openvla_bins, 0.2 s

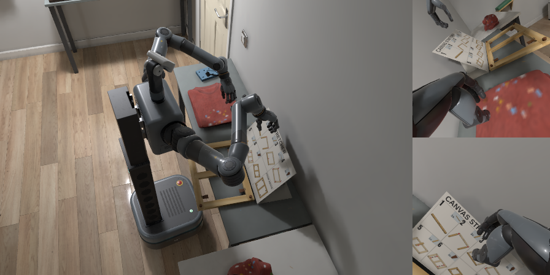R 289 -48 1628, -5 68 73, 97 -16 21, 31, tips 16 23 123, 26 71 124, 6 71 124, -15 71 121. L 119 -232 1999, -1 61 79, -51 -69 52, 26, tips 17 -25 123, 25 -68 125, 6 -68 125, -15 -68 121. Base. Camera 1575, 2 -61 -79

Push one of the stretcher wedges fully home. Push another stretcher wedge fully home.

128 128 128 128 128 128 83 128 128 128 128 128 128 128 128 128 128 128 128 128 128 128 128 128 128 70 128 128 128 128 128 128 128 128 128 128 128 128 84 128 128
